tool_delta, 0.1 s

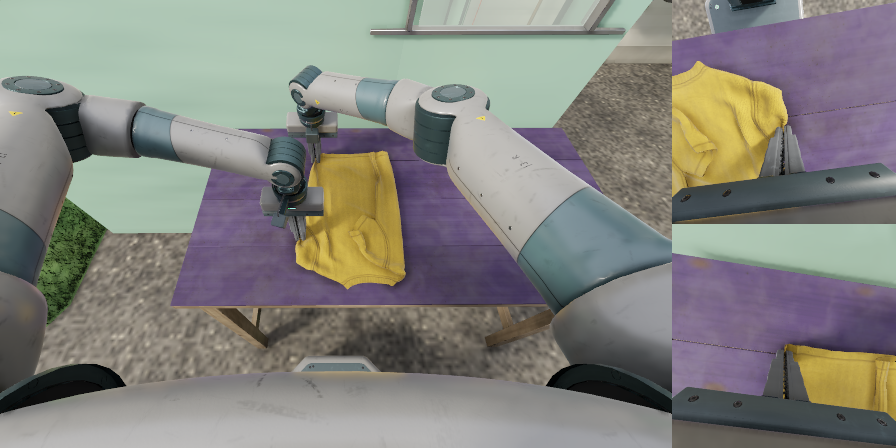R -61 635 633, -1 99 16, 100 0 1, 3. L -90 634 363, 0 100 0, -100 0 0, 3. Base. Head 0 58. Camera 651, 0 85 53, 100 0 0

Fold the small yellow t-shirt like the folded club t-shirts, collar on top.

R502506495505500500498 L500497486498500501499 B500500500
